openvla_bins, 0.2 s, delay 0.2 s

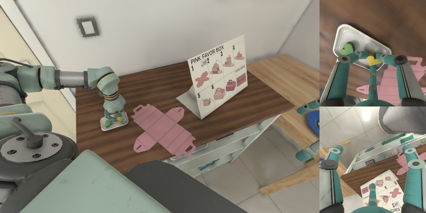R 362 70 313, 0 66 75, -84 -41 36, 142, tips 0 -82 147, 71 41 147, -71 41 147. L -198 56 708, 0 66 75, 15 -75 65, 26, tips 0 18 146, 18 -10 146, -22 -12 147. Base. Head 33 49. Camera 590, 0 -66 -75

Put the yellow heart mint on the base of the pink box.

128 128 128 128 128 128 255 128 128 128 128 128 128 128 128 128 144 122 113 128 126 125 18 128 128 128 128 128 128 128 128 128 128 128 128 128 128
